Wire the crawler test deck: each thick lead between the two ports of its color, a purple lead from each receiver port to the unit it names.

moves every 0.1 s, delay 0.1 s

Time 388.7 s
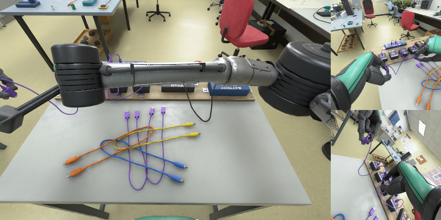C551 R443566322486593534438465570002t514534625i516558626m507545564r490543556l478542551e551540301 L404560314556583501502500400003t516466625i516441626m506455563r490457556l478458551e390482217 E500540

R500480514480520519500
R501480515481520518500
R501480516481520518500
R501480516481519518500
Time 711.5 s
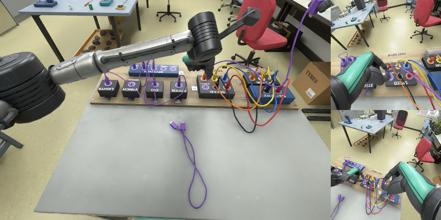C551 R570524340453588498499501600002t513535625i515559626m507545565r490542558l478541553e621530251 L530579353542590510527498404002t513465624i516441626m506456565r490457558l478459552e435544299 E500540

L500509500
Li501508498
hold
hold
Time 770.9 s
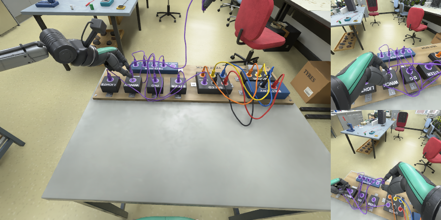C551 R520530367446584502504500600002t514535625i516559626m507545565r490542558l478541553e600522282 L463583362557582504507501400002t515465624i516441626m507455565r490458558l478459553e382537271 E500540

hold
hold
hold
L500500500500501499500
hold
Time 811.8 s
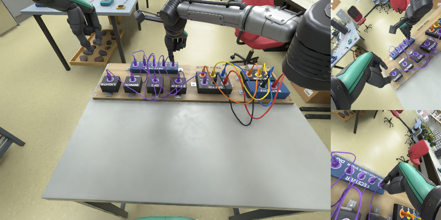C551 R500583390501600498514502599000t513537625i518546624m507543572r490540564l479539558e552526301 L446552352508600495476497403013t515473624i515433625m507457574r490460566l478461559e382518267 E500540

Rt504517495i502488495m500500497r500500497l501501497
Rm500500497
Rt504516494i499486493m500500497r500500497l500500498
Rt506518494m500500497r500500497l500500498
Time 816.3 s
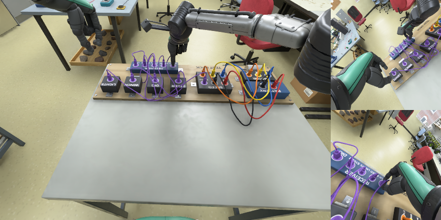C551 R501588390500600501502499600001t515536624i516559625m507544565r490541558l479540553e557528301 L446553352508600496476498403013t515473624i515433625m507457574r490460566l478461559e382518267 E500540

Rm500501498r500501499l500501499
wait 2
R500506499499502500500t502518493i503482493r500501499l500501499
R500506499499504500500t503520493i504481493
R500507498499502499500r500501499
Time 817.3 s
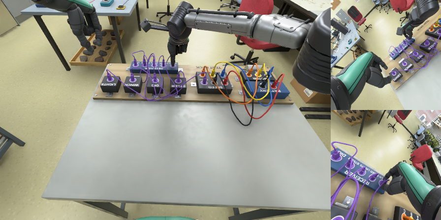C551 R501588390499600501506499600001t515537624i516559625m507545563r490543556l478542551e557528301 L446553352508600496476498403013t515473624i515433625m507457574r490460566l478461559e382518267 E500540

R501508499500497500500
R502508499499498500500
R501508499499502499500
hold
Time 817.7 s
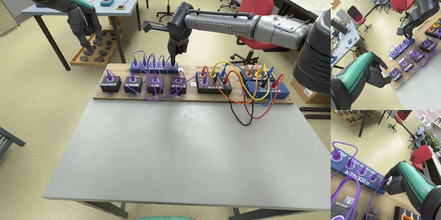C551 R501588390499600501505499600001t515537624i516559625m507545563r490543556l478542551e557528301 L446552352508600496476498403013t515473624i515433625m507457574r490460566l478461559e382518268 E500540

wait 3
R501506500
R501504500
R500502500
R500501500
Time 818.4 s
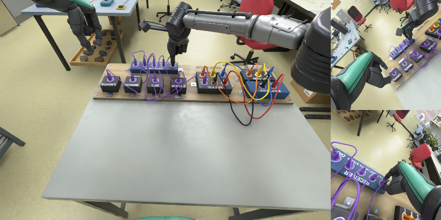C551 R501588390500600501507499600001t515536624i516559625m507545563r490543556l478542551e556528301 L446552352508600496476498403013t515473624i515433625m507457574r490460566l478461559e382518267 E500540

R500500499
R500499499t505520493i503481493
R500498500
hold
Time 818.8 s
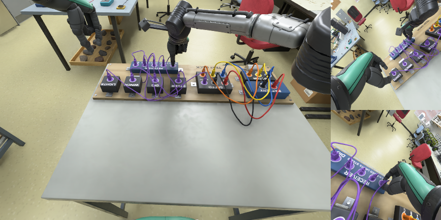C551 R501588390500600500507500600001t515536624i516559625m507545563r490543556l478542551e556527301 L446553352508600495476497403013t515473624i515433625m507457574r490460566l478461559e382518267 E500540

R500498499
hold
hold
hold
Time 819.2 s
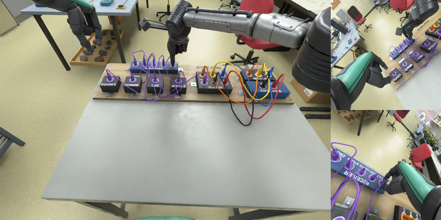C551 R501588390500600500507500600001t516536625i516559625m507545563r490543556l478542551e557527301 L446552352508600495476497403013t515473624i515433625m507457574r490460566l478461559e382518267 E500540

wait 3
R500498499
hold
hold
R500496499
R500495499
R500494499
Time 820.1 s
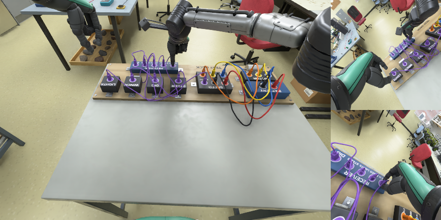C551 R502588390500600500507500600001t516536625i516560626m507545563r490543556l478542551e557527301 L446553352508600495476497403013t515473624i515433625m507457574r490460566l478461559e382518267 E500540

R500493499
hold
hold
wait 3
R499497499t502519492i503480492
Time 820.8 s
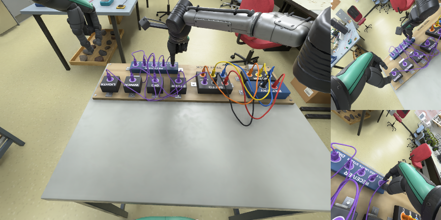C551 R502587389500600500507500600001t516536625i516560626m507545563r490543556l478542551e557527300 L446553352508600495476497403013t515473624i515433625m507457574r490460566l478461559e382518267 E500540

R499500499
R499502498
R500504498e499499500
R500506499
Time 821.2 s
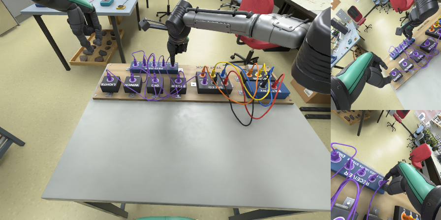C551 R501588390500600501507499600001t515536624i516559625m507545563r490543556l478542551e556528301 L446553352508600495476497403013t515473624i515433625m507457574r490460566l478461559e382518267 E500540

R500507499
R500508499
R500507499
R500503499499500500500
R500500499
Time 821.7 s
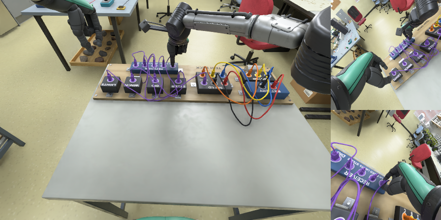C551 R501588391500600501507499600001t515536624i516559625m507545563r490543556l478542551e556527301 L446553352508600496476498403013t515473624i515433625m507457574r490460566l478461559e382518267 E500540

R500500499
hold
hold
hold
Rt502515495i502485495
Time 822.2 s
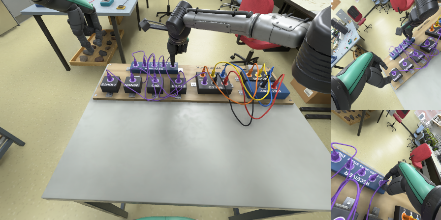C551 R501588390500600500507500600002t515536624i516560626m507545563r490543556l478542551e556527301 L446553352508600495476497403013t515473624i515433625m507457574r490460566l478461559e382518267 E500540

Rt501505499i501495499
Rt500499500i500501500
Rt500499500
Rt500498500i500501500
Rt500498500i499501500
Rt500494500i499505500m500500502r500499502l500499501
Rt500494500i499506499m500501504r500497503
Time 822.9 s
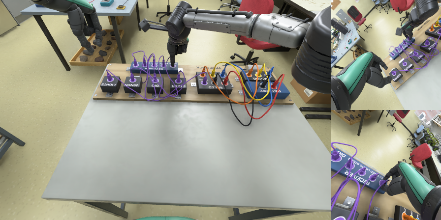C551 R501588390500600500507500600005t515534624i515562626m507545563r490543556l478542551e556527301 L446553352508600495476497403013t515473624i515433625m507457574r490460566l478461559e382518267 E500540

Ri500504499m499499505r500498506l500499504
Ri500501500m499498507r500499504l501497505
Rr500500503l501498506
Ri500499500m500499505r500501504
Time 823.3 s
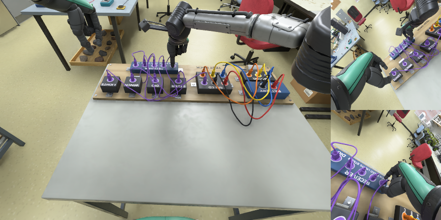C551 R501588390500600500507500600013t515528624i515567625m506544569r490540561l478540554e556527301 L446553352508600495476497403013t515473624i515433625m507457574r490460566l478461559e382518267 E500540

R500498500m500500502l500501503
R500497500m500500502r500500502l500500502
R501496499r500500502
R503491499
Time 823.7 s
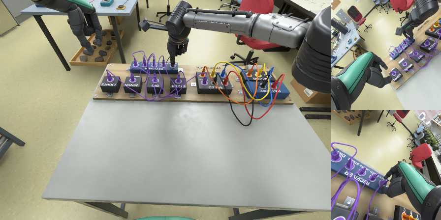C551 R501588390500600500507500600012t515528624i515567625m506543573r490541565l478539559e556527301 L446553352508600495476497403013t515473624i515433625m507457574r490460566l478461559e382518267 E500540

R507484499m500501501r500500501
R511474499
R515467498
R521457496e520478493
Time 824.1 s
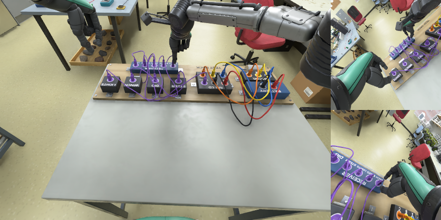C551 R504582390500600500507500600012t515528624i515567625m506543574r490541566l478539559e559524300 L446553352508600495476497403013t515473624i515433625m507457574r490460566l478461559e382518267 E500540

R526452493500499501500e526475490
R533452483500498502500
R538458471500498502500
R542466461500498503500
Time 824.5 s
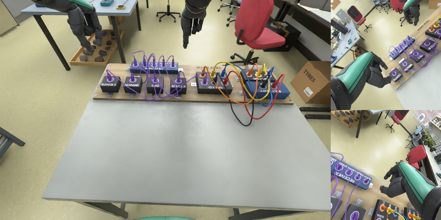C551 R512567388499600501506499600012t515528624i515567625m506544574r490541566l478539559e570515296 L446553352508600495476497403013t515473624i515433625m507457574r490460566l478461559e382518267 E500540

R543470456499497503500
R544472454499496503500e555493462
R542473455499496503500e549496460
R539475458499497503500e542501461
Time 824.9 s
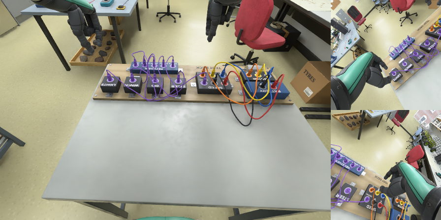C551 R530552371495600501502499600012t515528624i515567625m506544574r490541566l478539559e593511284 L446553352508600495476497403013t515473624i515433625m507457574r490460566l478461559e382518267 E500540

R535478463499498502500e533504466
R530483469499499501500e525504471
R523485475499499501500
R516490482
